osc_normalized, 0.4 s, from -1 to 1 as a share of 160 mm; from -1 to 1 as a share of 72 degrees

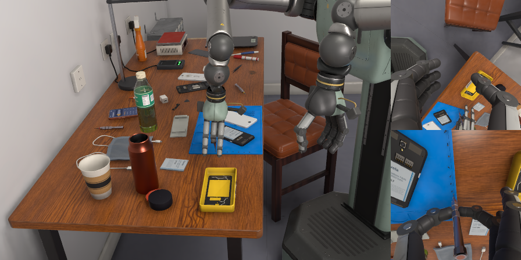R 557 -97 60, 7 -5 -100, 53 85 -1, 5, tips 0 -13 129, 23 81 144, 0 10 131, -23 81 144. L 472 292 216, 18 0 -98, 98 -1 18, 52, tips 0 36 145, 23 -34 146, 0 -34 146, -23 -34 146. Base. Camera 1056 971 770, -33 -80 -49, -90 42 -8

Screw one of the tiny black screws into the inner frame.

[0.000, 0.000, 0.000, 0.000, 0.000, 0.000, 1.00, 0.000, 0.000, 0.000, 0.000, 0.000, 0.000, 0.000, 0.000, 0.000, 0.000, 0.000, 0.000, 0.000, 0.000, 0.000, 0.000, 0.000, 0.000, 0.17, 0.000, 0.000, 0.000, 0.000, 0.000, 0.000, 0.000, 0.000, 0.000, 0.000, 0.000, 0.000, 0.000, 0.000, 0.000]
